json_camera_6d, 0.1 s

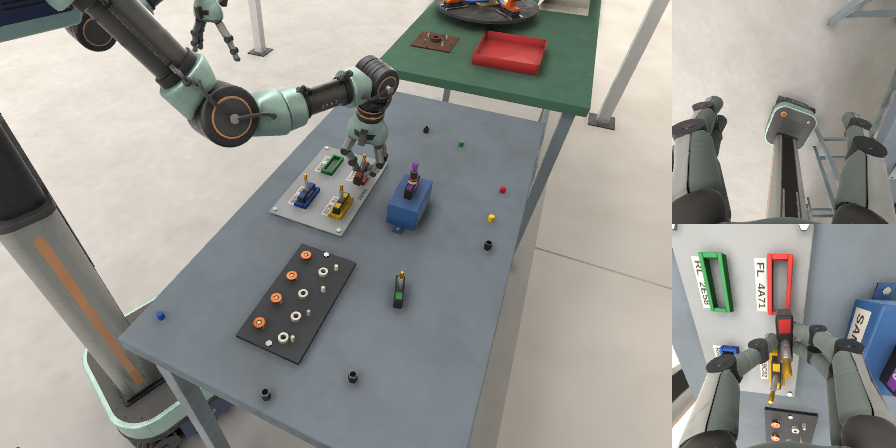R 62 -133 1014, -7 64 77, 94 31 -18, 13, tips 0 -14 145, 12 16 147, -12 15 147. L -351 -508 1255, 1 71 70, 87 35 -36, 126, tips 0 75 145, 12 -74 147, -12 -74 147. Base. Camera 1512, 0 -71 -70
{"right": {"position": [0.062, -0.133, 1.014], "rotation": [0.348, -0.705, 0.617, 0.935, 0.308, -0.176], "gripper": 0.013, "thumb": [0.000, -0.014, 0.145], "index": [0.012, 0.016, 0.147], "middle": [-0.012, 0.015, 0.147]}, "left": {"position": [-0.351, -0.508, 1.255], "rotation": [0.499, -0.612, 0.613, 0.866, 0.348, -0.358], "gripper": 0.126, "thumb": [0.000, 0.075, 0.145], "index": [0.012, -0.074, 0.147], "middle": [-0.012, -0.074, 0.147]}, "base": [0.000, 0.000, 0.000]}

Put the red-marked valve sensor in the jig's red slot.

{"right": {"position": [0.072, -0.157, 1.050], "rotation": [0.406, -0.700, 0.588, 0.911, 0.364, -0.195], "gripper": 0.000, "thumb": [0.000, -0.001, 0.140], "index": [0.012, 0.007, 0.143], "middle": [-0.012, 0.003, 0.143]}, "left": {"position": [-0.352, -0.508, 1.255], "rotation": [0.499, -0.612, 0.613, 0.866, 0.348, -0.358], "gripper": 0.126, "thumb": [0.000, 0.075, 0.145], "index": [0.012, -0.074, 0.147], "middle": [-0.012, -0.074, 0.147]}, "base": [0.000, 0.000, 0.000]}
